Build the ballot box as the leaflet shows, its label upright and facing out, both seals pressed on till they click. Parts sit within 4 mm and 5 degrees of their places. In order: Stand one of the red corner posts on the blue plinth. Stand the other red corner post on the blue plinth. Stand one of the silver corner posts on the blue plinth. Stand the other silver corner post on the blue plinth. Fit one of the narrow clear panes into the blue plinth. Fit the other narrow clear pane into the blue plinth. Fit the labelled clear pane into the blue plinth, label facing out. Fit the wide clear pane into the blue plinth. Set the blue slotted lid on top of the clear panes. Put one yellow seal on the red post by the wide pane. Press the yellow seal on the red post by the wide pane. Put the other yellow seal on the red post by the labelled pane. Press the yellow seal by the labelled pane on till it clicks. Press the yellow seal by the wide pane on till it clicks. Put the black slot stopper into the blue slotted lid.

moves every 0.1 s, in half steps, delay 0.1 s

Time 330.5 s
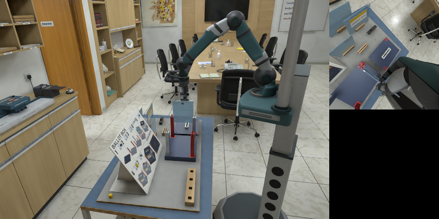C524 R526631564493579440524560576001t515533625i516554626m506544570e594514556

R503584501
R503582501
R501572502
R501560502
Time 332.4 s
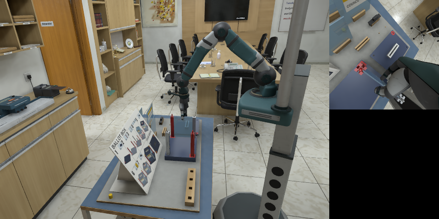C524 R526657564493579440524560576018t515522624i516565625m506544571e579527559

Ri500497501m500500502
Ri500497501
hold
hold
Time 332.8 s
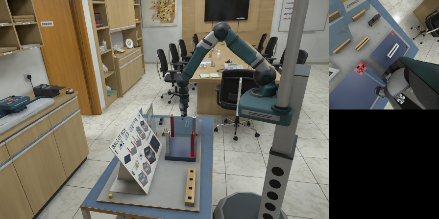C524 R526657564493579440524560576017t516525624i515569625m506544574e579527559

Ri500499500
R500496500
R500476500
R500454500
R496440500501496502500
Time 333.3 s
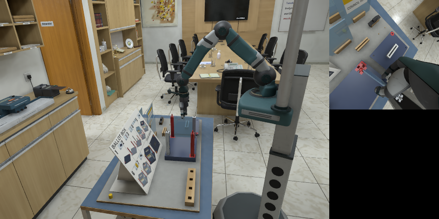C524 R526653564493579440524560576016t516525624i515569625m506544574e580526559

R489436500500490504500
R479458502500482506500
R471484503502474510500
R465498504503468514500
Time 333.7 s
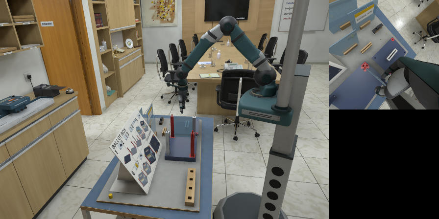C524 R523643564496579439514561578016t516525624i515569625m506544574e586520557

R464502502503468514500
R466502501503468514500
R464500502506468515500
R465502504506468515500
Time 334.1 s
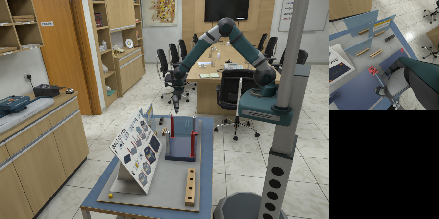C524 R516643564502581441488559580016t516525624i515569625m506544574e584522558

R467502503506468515500
R467500503508468514500
R466500506508468514500
R466500506510468513500
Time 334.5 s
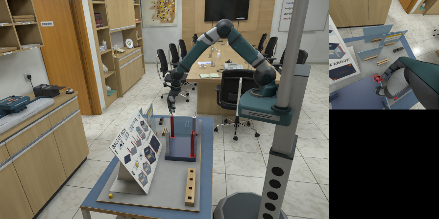C524 R509644565507584447463552577016t516525624i515569625m506544574e582524558

R467502505510468513500
R466500506512468513500
R466500506512468514500
R466500506512468514500
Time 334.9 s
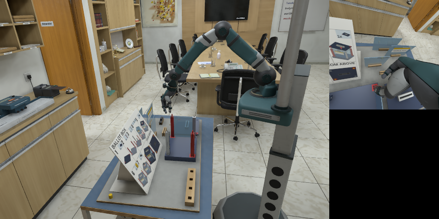C524 R501644567512589456441542569016t516525624i515569625m506544574e579526558

R466500506513470512500
R466498507513470512500
R466500507514470514500
R468502507516470513500
